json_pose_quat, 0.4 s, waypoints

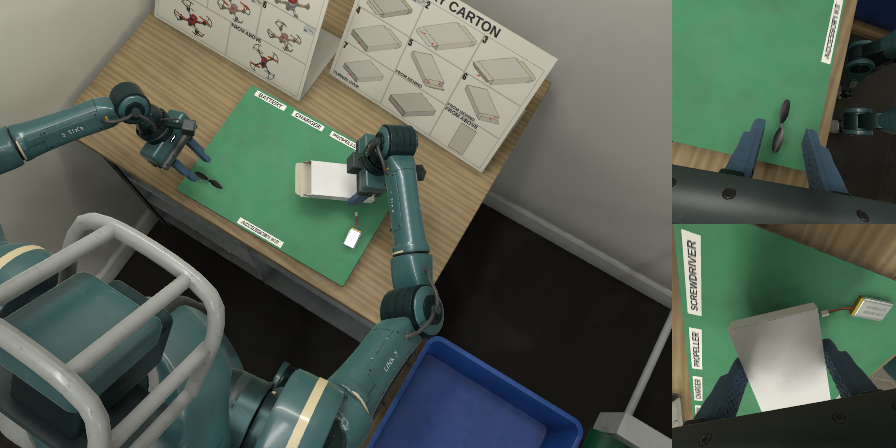R 541 -93 72, -13 31 -94, -91 -42 -1, 73. L 438 217 73, -4 -49 -87, -100 8 1, 39. Base. Camera 106 -243 1242, 27 12 -95, 41 -91 1
{"right": {"position": [0.541, -0.093, 0.072], "rotation": [0.095, -0.830, 0.532, 0.140], "gripper": 0.073}, "left": {"position": [0.438, 0.217, 0.073], "rotation": [0.187, 0.658, -0.709, 0.169], "gripper": 0.039}, "base": [0.000, 0.000, 0.000]}

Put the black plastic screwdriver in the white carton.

{"right": {"gripper": 0.071}, "left": {"position": [0.437, 0.207, 0.038], "rotation": [0.189, 0.649, -0.719, 0.164], "gripper": 0.024}}
